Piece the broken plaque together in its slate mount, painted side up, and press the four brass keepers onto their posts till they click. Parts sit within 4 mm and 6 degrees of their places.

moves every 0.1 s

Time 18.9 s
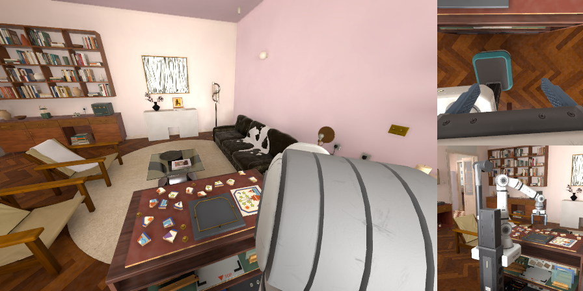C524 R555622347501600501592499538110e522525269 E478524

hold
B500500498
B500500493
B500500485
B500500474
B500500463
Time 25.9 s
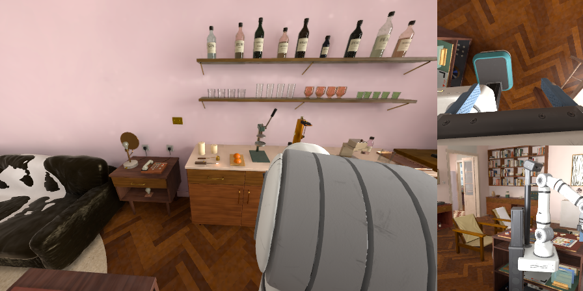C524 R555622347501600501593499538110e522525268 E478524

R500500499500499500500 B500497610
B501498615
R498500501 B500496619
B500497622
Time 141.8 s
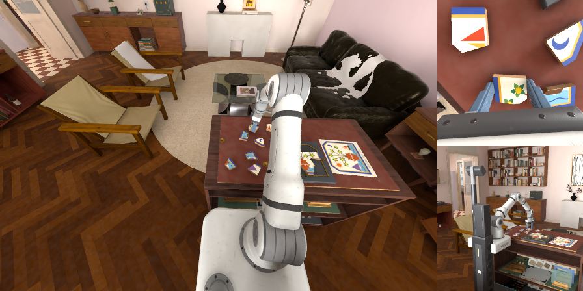C552 R562670422500600501456501410058e552559345 E503552

R501481499
R507478495500499500500
R515478490500497500500
R527483482500495500500
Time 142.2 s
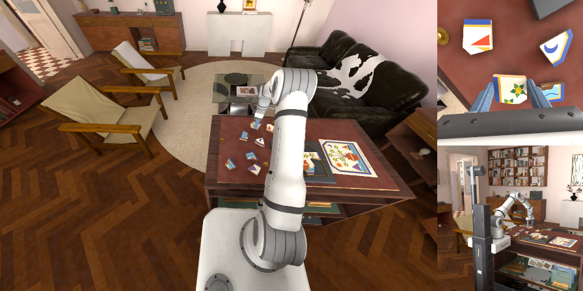C552 R565662420500600501458501409058e553554341 E503552

R537488475500492500500
R544494470500491500500
R546498468500491500500
R547500468499491499500
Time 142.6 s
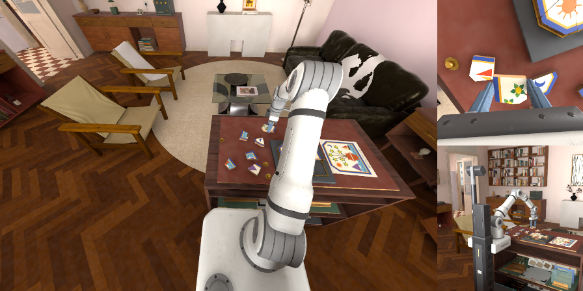C552 R582659408500600501469501405058e561547334 E503552

R548499468499491499500
R548500468500490500500
R548501468500490500500
R548503468500491500500
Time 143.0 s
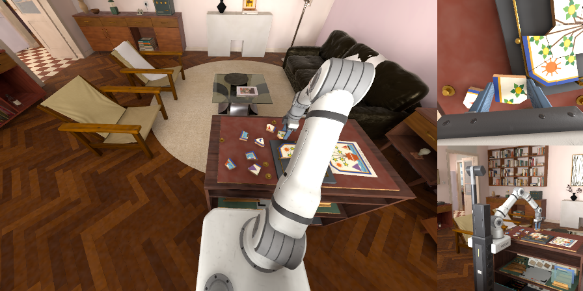C552 R602659395500600501483501401058e571544327 E503552

R547504468500491499500
R545504469500491499500
R541504472499492499500
R531503479499494500500
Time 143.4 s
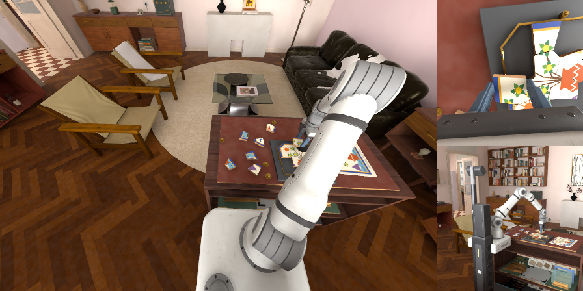C552 R621661382501600501496501400058e580544322 E503552

R521502486500495500500
R510501493
hold
R500500500
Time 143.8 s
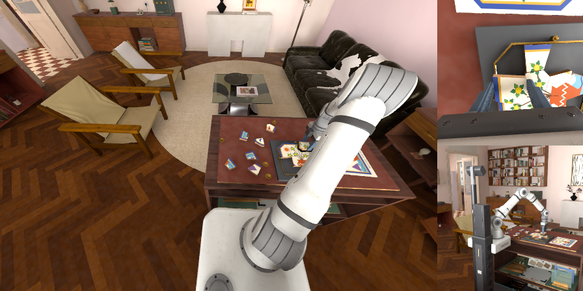C552 R627662378501600501500501400058e583544320 E503552

hold
hold
R500502500
R500505500
R500507500
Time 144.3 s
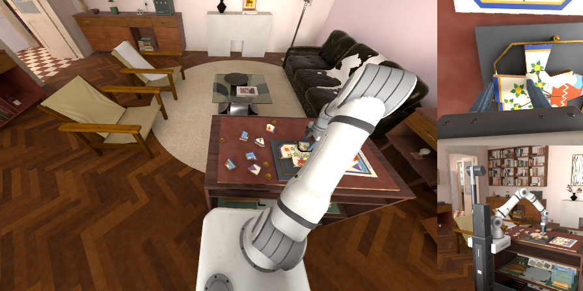C552 R627663378501600501500501400058e584545320 E503552

R500507500
R500506500
R500506500
R499505499
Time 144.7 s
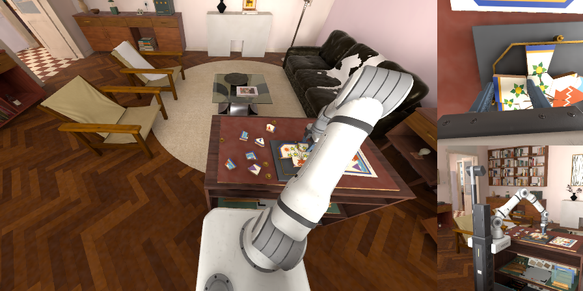C552 R627666378501600501500501400058e584546321 E503552

R499504499
R499503499
hold
hold
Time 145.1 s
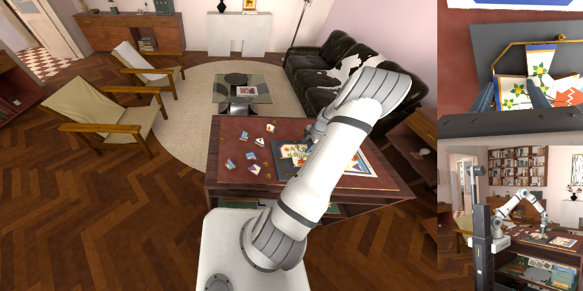C552 R626667378501600501500501400058e585547322 E503552

R500500500499500500510
R500500500499500500504
hold
hold
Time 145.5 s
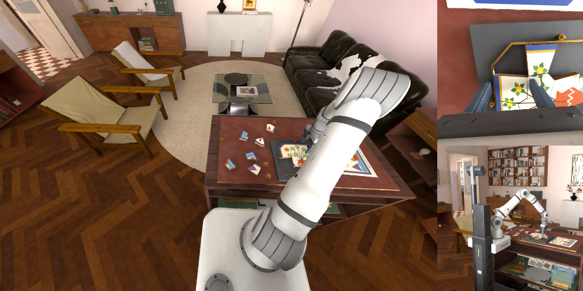C552 R626667378501600500500500400068e585547322 E503552

hold
hold
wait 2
R500496500
R500492500
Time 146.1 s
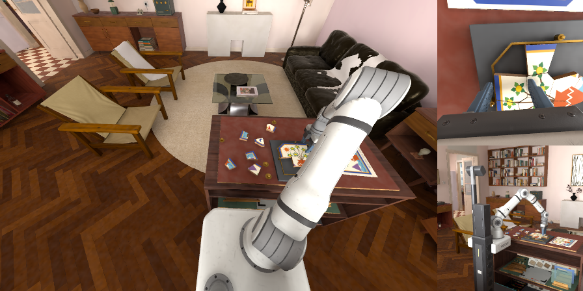C552 R626666378501600500500500400062e584547322 E503552

R500485499
R499482500
R496484506501499500500
R490489512500498500519
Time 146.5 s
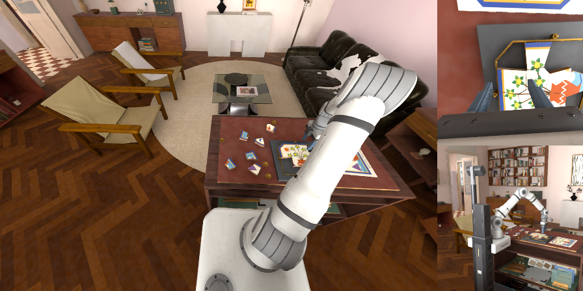C552 R625660379501600501501501400062e583544320 E503552

R483494522500496500500
R476498531500495500500
R471500536500495500500
R470501538500495500500
